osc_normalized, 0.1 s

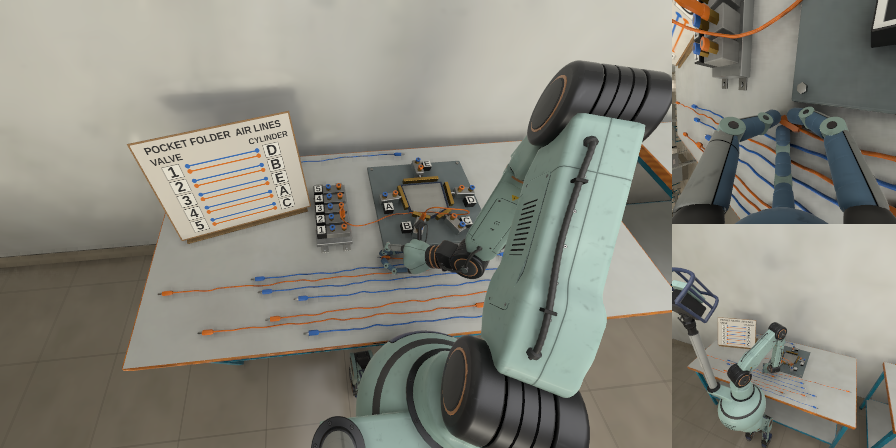R 332 25 819, 37 60 -71, -37 -60 -71, 11, tips 0 -13 147, 13 6 147, -12 6 147. Base. Head -5 60. Camera 35 204 1551, 50 -4 -87, -9 -100 0

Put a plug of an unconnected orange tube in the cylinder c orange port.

[-0.002, -0.008, 0.005, 0.000, 0.000, 0.000, 0.88, 0.000, 0.000, 0.000, 0.000, 0.000, 0.000, 0.007, 0.000, 0.001, 0.000, 0.000, 0.000, 0.000, 0.000]
